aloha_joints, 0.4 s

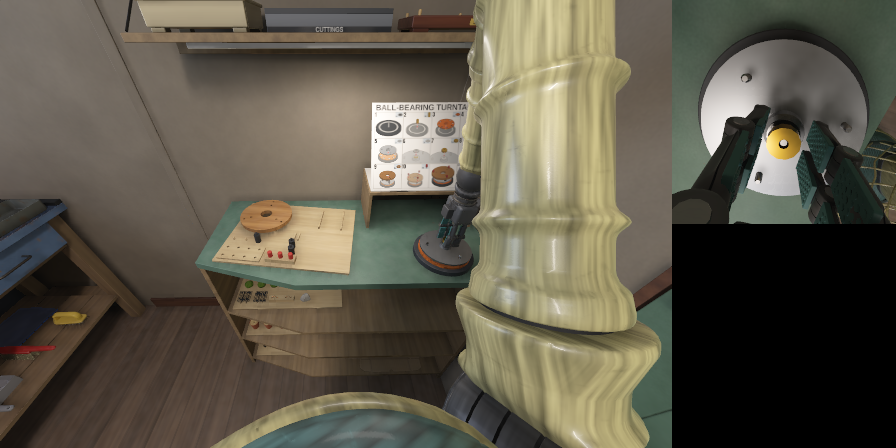R joints 148 15 -47 118 27 -32 42, 466 -645 84, 0 0 -100, -92 38 0, 37. Torso joints 633. Camera 126 -40 613, 69 -36 -63, -46 -89 0
[2.574, 0.264, -0.820, 2.058, 0.476, -0.563, 0.725, 0.33, 0.633]

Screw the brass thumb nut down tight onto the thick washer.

[2.691, 0.375, -0.750, 2.060, 0.124, -0.506, 0.211, 0.33, 0.633]
